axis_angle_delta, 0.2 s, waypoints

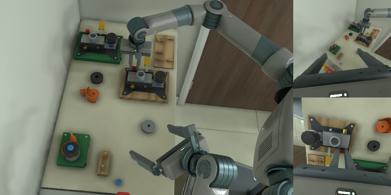R 707 -254 849, 1 -3 -100, 97 26 1, 19. L 493 236 1193, 62 -39 -68, -54 -84 0, 128. Base. Camera 451 649 2049, 11 -54 -84, -94 -32 8

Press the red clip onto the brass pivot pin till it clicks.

right position: 0.0 0.0 -0.9; rotation: 0.73 0.13 -0.67 0.5; gripper: 0.0
left position: 0.0 -0.1 0.0; rotation: 0.60 -0.80 -0.09 0.1
base: 0.0 0.0 0.0
